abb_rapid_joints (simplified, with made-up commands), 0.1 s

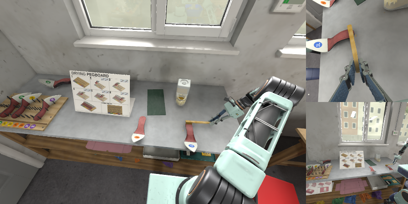R joints 37 72 2 62 21 79 47, 487 -207 44, -17 60 -78, 98 1 -21, 13. Torso joints 409. Base. Head 6 49. Camera -2 143 763, 66 7 -75, 10 -99 0
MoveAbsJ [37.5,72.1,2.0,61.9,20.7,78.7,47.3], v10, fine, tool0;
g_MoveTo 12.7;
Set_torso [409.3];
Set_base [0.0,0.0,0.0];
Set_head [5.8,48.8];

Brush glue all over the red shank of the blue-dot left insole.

MoveAbsJ [36.9,72.6,1.8,60.7,20.7,79.0,47.9], v50, fine, tool0;
g_MoveTo 9.2;
Set_base [0.0,0.1,0.0];
Set_head [5.6,48.7];
